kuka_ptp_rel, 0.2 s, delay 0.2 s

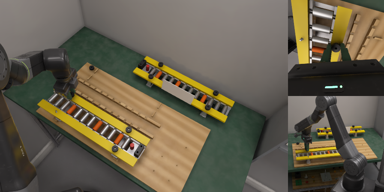R joints 10 43 86 0 52 111, 550 -148 89, 0 0 -100, 86 -51 0, 25. Torso joints 445. Base. Camera -32 -258 905, 51 -21 -84, -28 -96 6

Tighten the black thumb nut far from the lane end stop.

PTP_REL {A1 -0.02, A2 0.00, A3 0.02, A4 -0.07, A5 -0.04, A6 19.68}
GRIP(0.0)
